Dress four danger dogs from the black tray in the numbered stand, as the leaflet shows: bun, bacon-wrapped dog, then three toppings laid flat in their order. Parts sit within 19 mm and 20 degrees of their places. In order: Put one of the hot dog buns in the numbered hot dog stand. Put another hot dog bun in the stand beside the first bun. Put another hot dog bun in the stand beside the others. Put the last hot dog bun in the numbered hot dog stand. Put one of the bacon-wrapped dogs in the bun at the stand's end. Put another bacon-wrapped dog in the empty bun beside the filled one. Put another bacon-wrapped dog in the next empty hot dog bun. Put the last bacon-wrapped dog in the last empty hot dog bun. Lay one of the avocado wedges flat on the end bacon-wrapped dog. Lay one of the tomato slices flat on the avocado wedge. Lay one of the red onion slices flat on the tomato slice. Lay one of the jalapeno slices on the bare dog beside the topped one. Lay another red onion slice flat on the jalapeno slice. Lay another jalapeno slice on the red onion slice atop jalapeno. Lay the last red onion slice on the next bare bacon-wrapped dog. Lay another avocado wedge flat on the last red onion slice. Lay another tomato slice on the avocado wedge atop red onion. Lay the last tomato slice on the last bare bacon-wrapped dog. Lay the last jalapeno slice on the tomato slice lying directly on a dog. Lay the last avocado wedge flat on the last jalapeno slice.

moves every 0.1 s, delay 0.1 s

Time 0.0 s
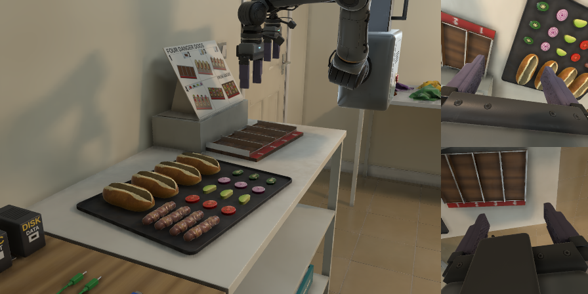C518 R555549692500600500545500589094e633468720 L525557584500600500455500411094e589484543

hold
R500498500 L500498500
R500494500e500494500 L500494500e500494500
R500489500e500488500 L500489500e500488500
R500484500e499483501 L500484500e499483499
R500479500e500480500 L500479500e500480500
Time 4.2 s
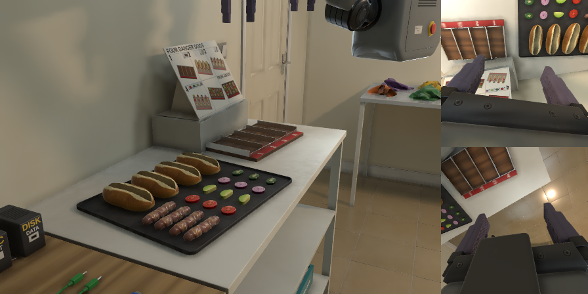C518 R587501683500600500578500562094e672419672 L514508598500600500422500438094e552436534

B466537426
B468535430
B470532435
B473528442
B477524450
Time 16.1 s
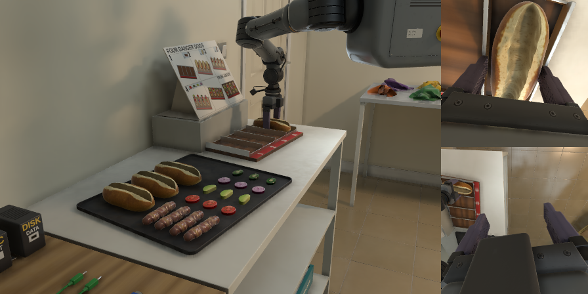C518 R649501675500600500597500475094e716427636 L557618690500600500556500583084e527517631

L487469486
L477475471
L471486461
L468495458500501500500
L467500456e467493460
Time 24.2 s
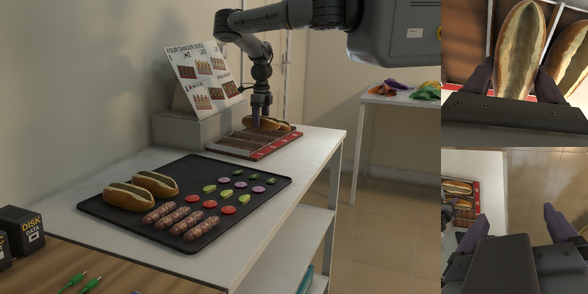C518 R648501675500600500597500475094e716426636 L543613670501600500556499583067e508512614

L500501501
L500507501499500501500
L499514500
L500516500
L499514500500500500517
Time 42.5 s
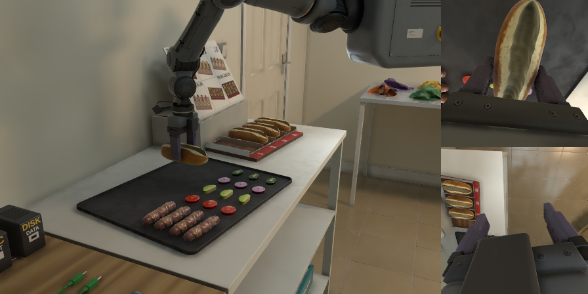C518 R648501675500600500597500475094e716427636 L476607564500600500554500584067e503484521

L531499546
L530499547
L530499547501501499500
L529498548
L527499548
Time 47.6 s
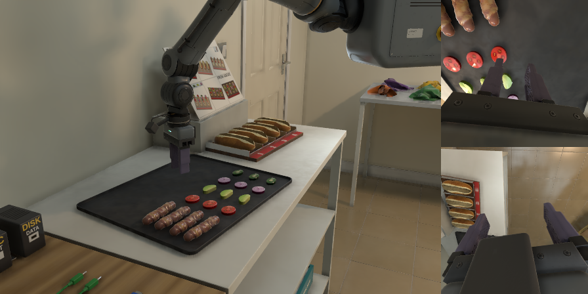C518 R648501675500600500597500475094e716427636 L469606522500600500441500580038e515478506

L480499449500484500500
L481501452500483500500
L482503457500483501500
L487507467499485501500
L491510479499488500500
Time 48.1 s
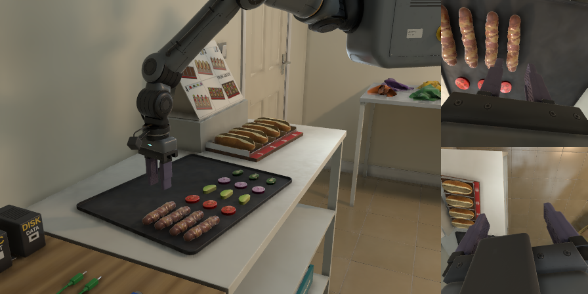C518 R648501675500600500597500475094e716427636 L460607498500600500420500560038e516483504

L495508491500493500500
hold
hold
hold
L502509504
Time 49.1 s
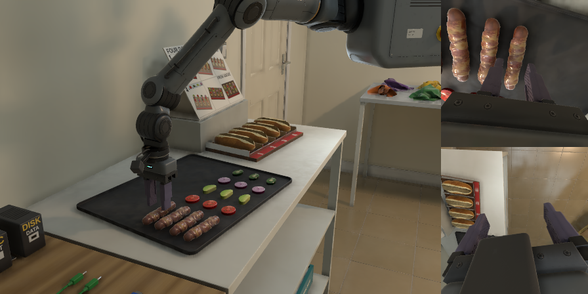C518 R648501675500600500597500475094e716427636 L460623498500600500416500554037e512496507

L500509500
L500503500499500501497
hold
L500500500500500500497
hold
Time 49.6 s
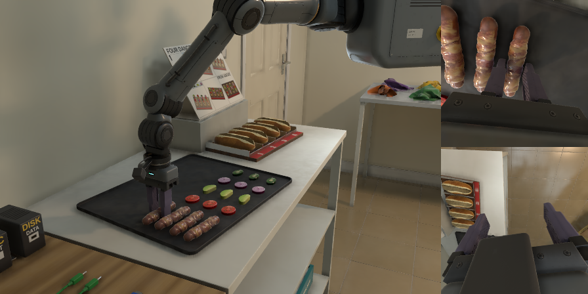C518 R648501675500600500597500475094e716427636 L460625498499600500416500554028e511498507

L500500500500500500497
hold
hold
hold
L500491500500500499500
L501482502
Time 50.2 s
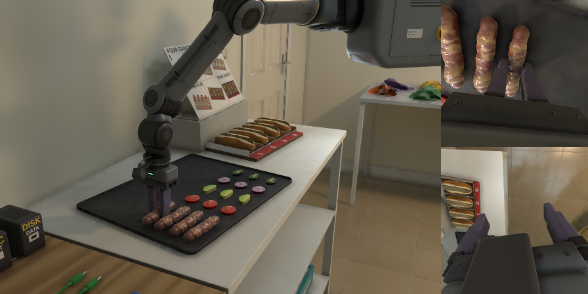C518 R648501675500600500597500475094e716427636 L460625498499600500416500554026e511498507

L504473509500502500500e509479492
L511470520501504500500
L517478533501507500500
L522488544500510499500
L524495550500512499500
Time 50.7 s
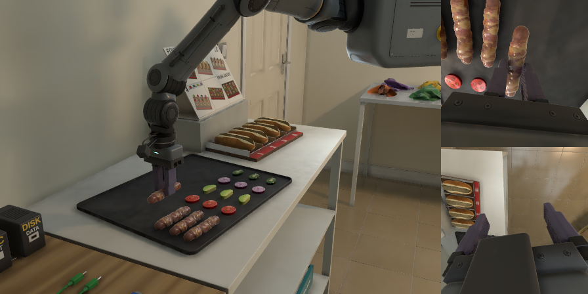C518 R648501675500600500597500475094e716427636 L466612509500600500421500561026e516484504

L525496550500512500500
L525497549500512500500e499496502
L524497550500511500500e497500503
L524497550501511500500
L525497549501512499500
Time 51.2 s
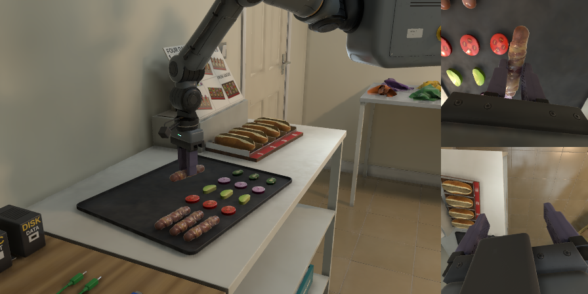C518 R648501675500600500597500475094e716427636 L480610537500600500436500577026e515482506

L525497549500512499500
L524496550500512500500
L524496549500512500500e485511515
L525497548500511500500
L525497550500511500500
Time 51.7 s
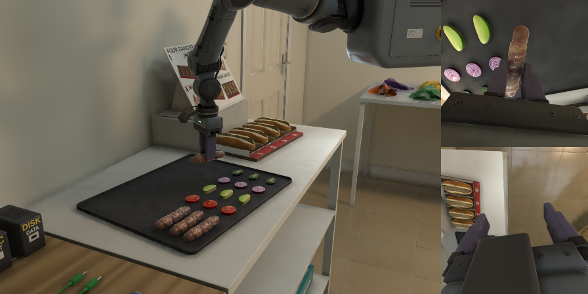C518 R648501675500600500597500475094e716427636 L493608564500600500455500589026e507486514

L524497550500512499500
L524497549500512499500
L525497549500512500500
L525497549500511500500
L524498550500511500500
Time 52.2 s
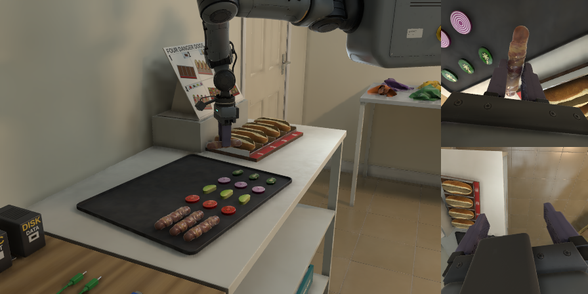C518 R648501675500600500597500475094e716427636 L507606591500600500476500597026e495496533

L524500550500512500500
L525500550500512500500
L525500549500511500500
L524500549500511500500
L524500549500512500500e501515556
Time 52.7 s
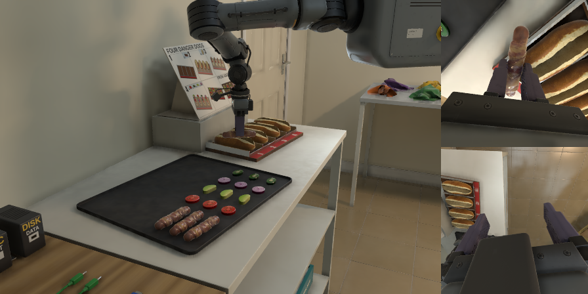C518 R648501675500600500597500475094e716427636 L520606618500600499498501600026e490509561

L525500549500512500500
L524499549501512500500
L525500549501512500500e512505554
L525500549500511500500e515496556
L524499550500511500500e520492557
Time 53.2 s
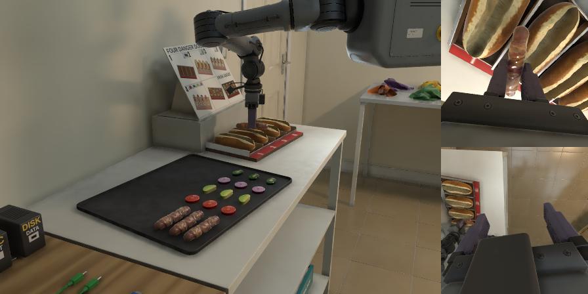C518 R648501675500600500597500475094e715427636 L534606645500600500520500598026e496512592

L524499549500512500500
L524500549500512500500
L525500549500512500500e529497545
L525500549501511500500e532491544
L523500547501511500500e535492542
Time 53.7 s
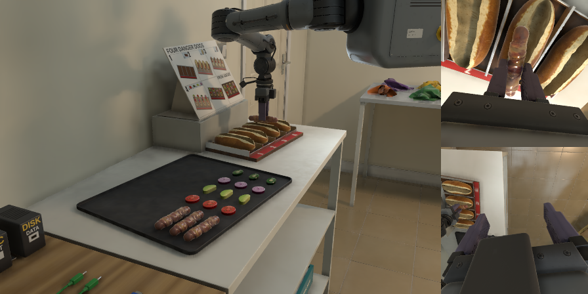C518 R648501675500600500597500475094e715427636 L546606669500600499540501592026e508511614

L521501542500512500500e534498534
L516504533500511500500
L511507522501508500500
L505506510501504500500
L501502503
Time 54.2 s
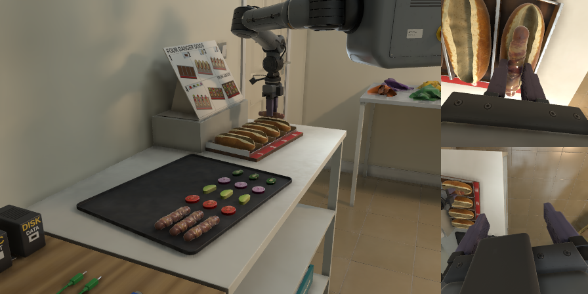C518 R648501675500600500597500475094e715427636 L557608690500600500558500582026e525510631

hold
hold
L500505500502501502500
L499511500503501505500
L500512499503500505500
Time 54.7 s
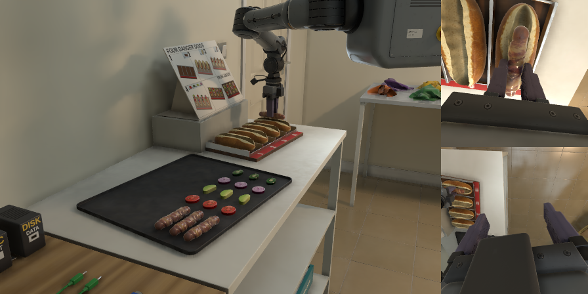C518 R648501675500600500597500475094e716427636 L557609691499600501558500581026e525511631

L501509500503500504511
L500505500502500503500
L500502500501500501500
hold
hold
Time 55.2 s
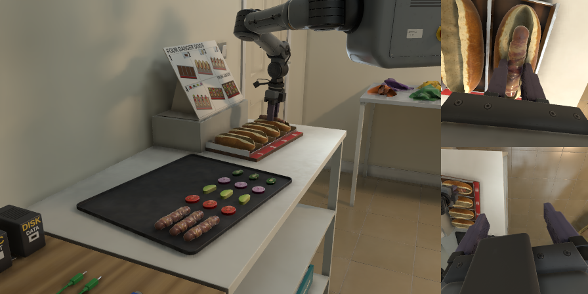C518 R648501676500600500597500475094e716427636 L557613690493600505559500581031e526512632

hold
hold
hold
L497490494497499496500
L494480485495498493500
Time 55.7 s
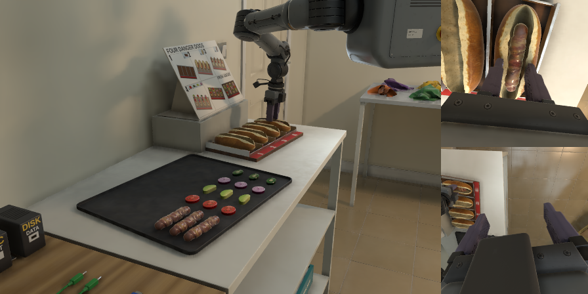C518 R648501675500600500597500475094e716427636 L557613690494600504558500581037e525512631

L484482472497495495500
L478492460499491498500
L474498453499489499500
L473500452500489500500
L474500452500490500500e469495457
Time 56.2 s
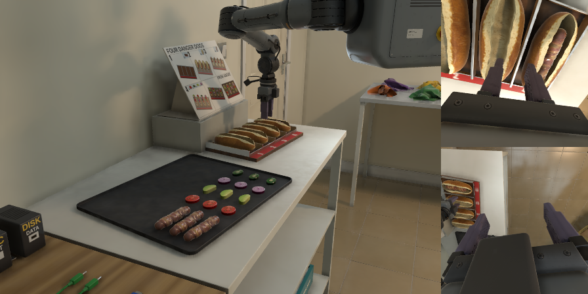C518 R648501675500600500597500475094e716427636 L546607671500600500546500589037e506510613

L475500452499490500500
L474500453499489500500
L475500452500489500500
L475500451500489500500
L475500452500489500500
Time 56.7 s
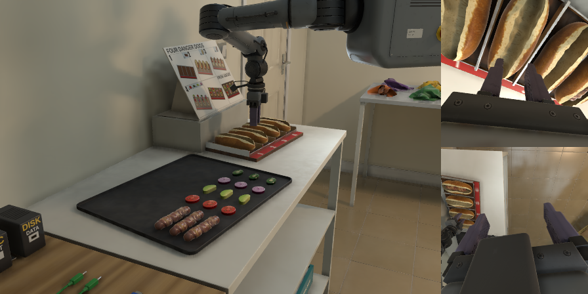C518 R648501675500600500597500475094e716427636 L532607644499600501527500596037e493508586

L476500452499490499500
L476500451499490499500
L476500451500489500500
L477500451500489500500
L477500451500490500500
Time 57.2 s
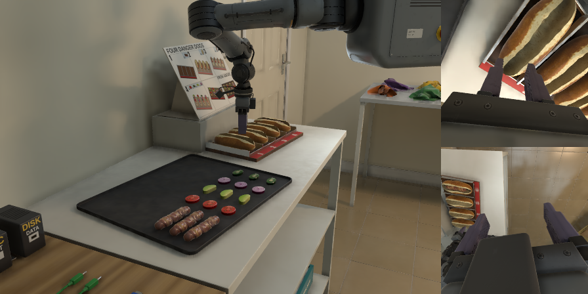C518 R648501675500600500597500475094e716427636 L519607618500600500507500600037e490504555

L477500451500490500500
L477500450500489500500
Re501500500 L478500450500489500500e518491447
L478500450499489500500e521492450
L478500451500489500500e524489454
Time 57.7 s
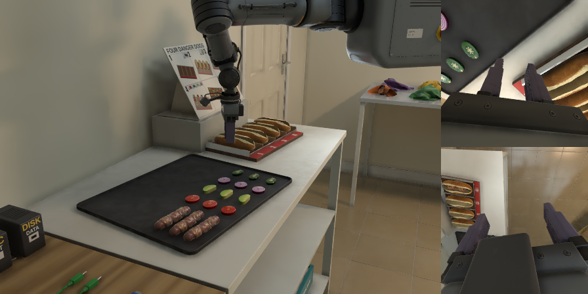C518 R648501675500600500597500475094e716427636 L506607590500600500487500599037e499499525

L478500450500490500500e527488456
L479500450500490500500e527490462
L480500450500489500500e527490467
L479500451500489500500e527490470
L480500450500490500500
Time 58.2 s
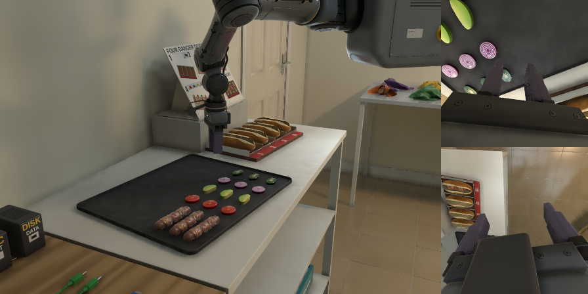C518 R648501675500600500597500475094e716427636 L496606566500600500469500595037e511493508

L480500449500490501500
L480500449500489501500
L481500449500489500500e519495486
L481499450500489500500e518498487
L481499449500489500500e514498490
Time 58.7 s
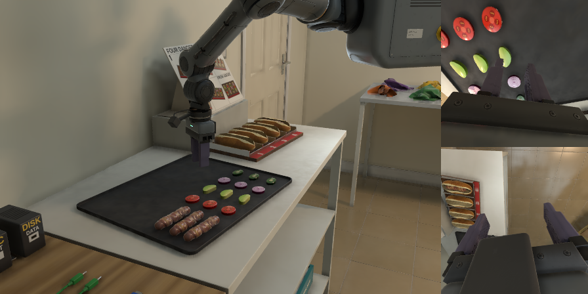C518 R648501675500600500597500475094e716427636 L484607538500600500450500587037e523489497

L482500449499489500500e510498493
L482500449499490500500e507501495
L482500449500490500500
L483500448500489500500
L484501451500489501500
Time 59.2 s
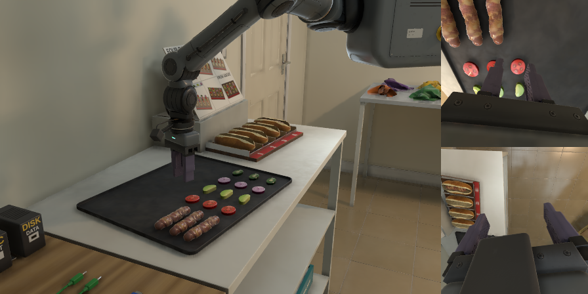C518 R648501675500600500597500475094e716427636 L473606507500600500432500573037e529489493

L486503456499490501500
L490507467499491500500
L493510480500492500500
L496507491
hold
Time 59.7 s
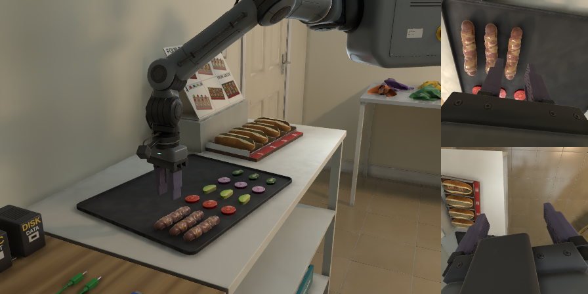C518 R648501675500600500597500475094e716427636 L468610489500600500421500561037e527494494

hold
L500500500
L501502500
L503510503
L505519506
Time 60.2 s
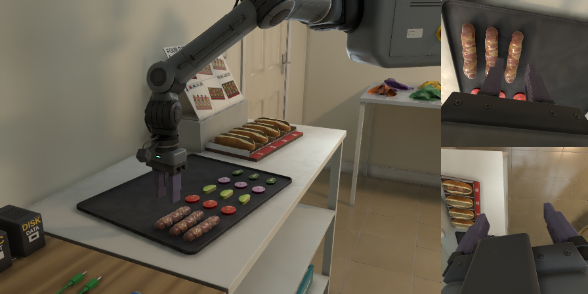C518 R648501675500600500597500475094e716427636 L468611489500600500421500561037e527494494

L506525507
L505527506499500500497e498520501
L503524504500500500496
L501519502500500500500
L500510500
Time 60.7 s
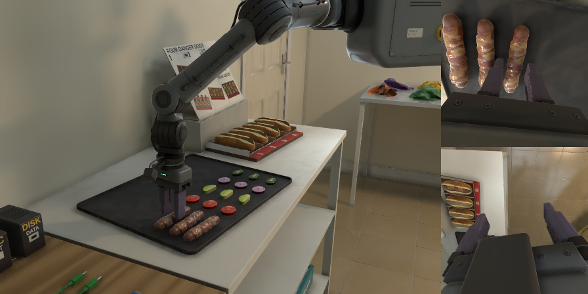C518 R648501675500600500597500475094e716427636 L470624491500600500421500561037e525504495

hold
L500500499500500500497
hold
L500500500500500500497
hold
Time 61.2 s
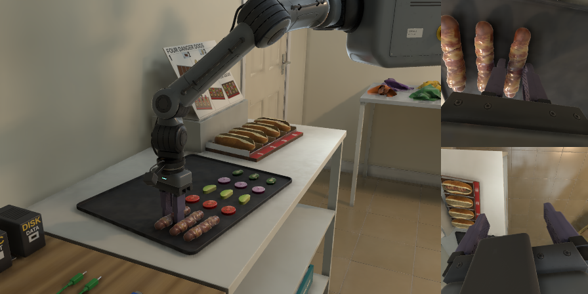C518 R648501675500600500597500475094e716427636 L470625491500600500421500561027e525504495

L500500501500500500497
hold
hold
L500491500
L500481502
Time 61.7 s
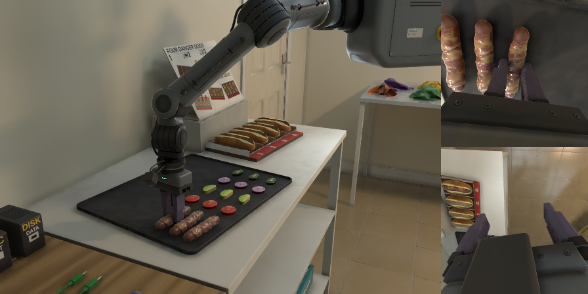C518 R649501676500600500597500475094e716427636 L470624492500600500421500561026e525503495

L504473509500502500500
L509470521500504500500
L515477536500508500500
L519488547501511500500e508488496
L520495552501513500500e504494498
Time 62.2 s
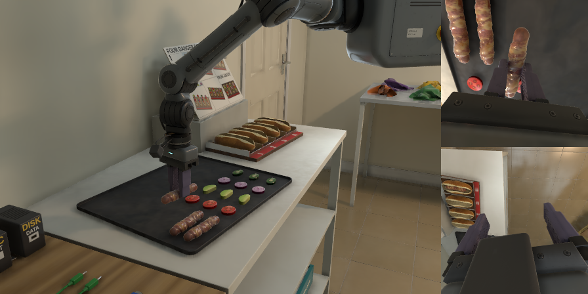C518 R648501675500600500597500475094e716427636 L475612503500600499426500568026e529493492

L521496552500513500500e498495502
L521496552500512499500e494497504
L521497552500512499500
L520497552501512500500
L521497552501513500500
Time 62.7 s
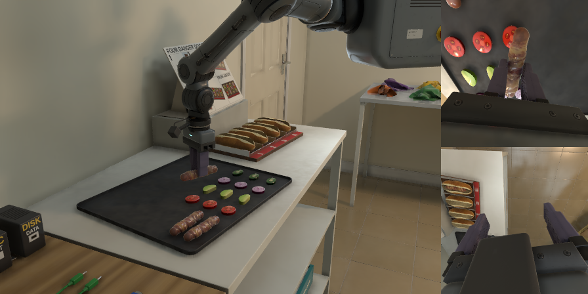C518 R648501675500600500597500475094e715427635 L487610535499600500446500584026e526491494

L521496551500513500500e480505515
L520496551500512500500e479508516
L520497552500512500500e475509521
L521497552500513499500e472509526
L521496552500513499500e471511530
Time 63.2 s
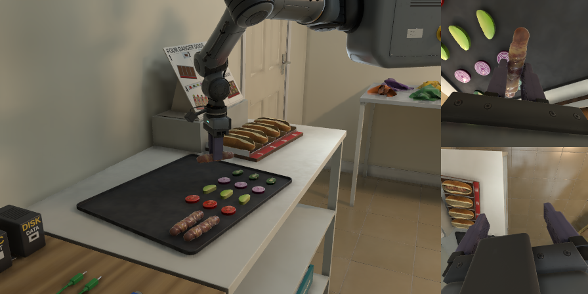C518 R648501675500600500597500475094e716427636 L499608563500600500468500595026e513494505

L521496551500512500500
L521496552500512500500
L521497552500512499500
L520498552500513499500
L521499552500513500500
